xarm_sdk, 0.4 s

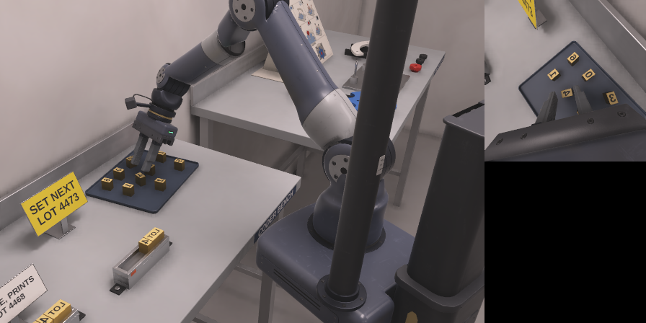R 550 212 63, -4 48 -87, 100 10 1, 34. Base. Camera -456 751 740, 65 -56 -51, -63 -77 4
arm.set_servo_cartesian([550.2, 212.2, 63.1, 179.7, -29.1, 95.9])
arm.set_gripper_position(263)
base.move(0.0, 0.0, 0.0)

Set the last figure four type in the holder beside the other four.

arm.set_servo_cartesian([550.1, 213.3, 56.8, 179.7, -29.0, 95.3])
base.move(-0.1, 0.0, 0.0)
